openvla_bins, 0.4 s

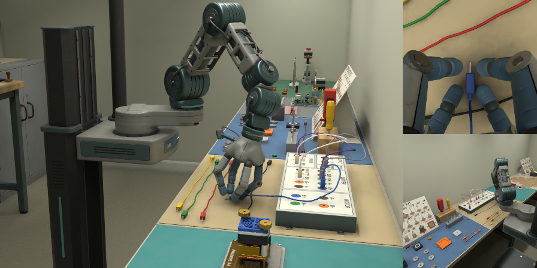R 87 159 1408, -30 94 19, 94 25 23, 32, tips 0 -26 157, 25 0 157, 0 25 157, -26 0 157. Base. Camera 525, 1 -97 -24

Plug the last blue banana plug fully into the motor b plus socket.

128 128 128 128 128 128 38 128 131 128 125 128 129 128 125 128 131 128 128 128 128 128
